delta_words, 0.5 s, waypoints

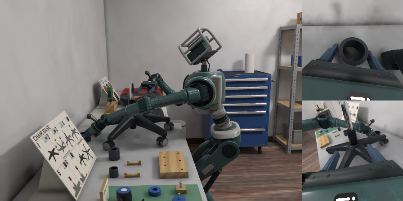R -59 320 1895, -42 37 -83, -89 -1 45, 84. L -434 564 1687, -74 61 27, 35 0 94, 86. Base. Camera 1326, -1 20 98, 100 3 0

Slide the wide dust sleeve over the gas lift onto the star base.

R right 0 L right 0 close 29 B500500500
